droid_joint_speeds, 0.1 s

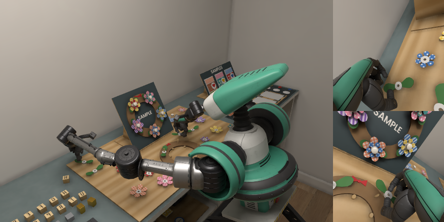R joints 89 46 -70 129 47 -104 86, 488 -115 61, 2 0 -100, 97 -26 2, 6, tips 18 30 106, 18 60 108, 6 43 71, -10 41 64, -21 39 57. L joints 101 31 -71 26 102 -68 -51, 746 324 45, 2 -1 -100, -76 65 -2, 18, tips 17 -24 106, 17 -70 107, 7 -44 75, -10 -40 66, -22 -39 60. Torso joints 147. Base. Camera -290 842 829, 60 -66 -45, -75 -67 -2

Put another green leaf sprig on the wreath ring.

[0.00, -0.03, -0.01, -0.01, -0.01, -0.02, 0.01, 0.94, 0.000, 0.000, 0.000, 0.000, 0.000, 0.000, 0.000, 0.000, 0.000, 0.000, 0.000, 0.000, 0.000, 0.000, 0.000, 0.00, 0.01, 0.00, 0.01, 0.00, 0.00, 0.00, 0.81, 0.000, 0.000, 0.000, 0.000, 0.000, 0.000, 0.000, 0.000, 0.000, 0.000, 0.000, 0.000, 0.000, 0.000, 0.000, 0.000, 0.000, 0.000, 0.00]
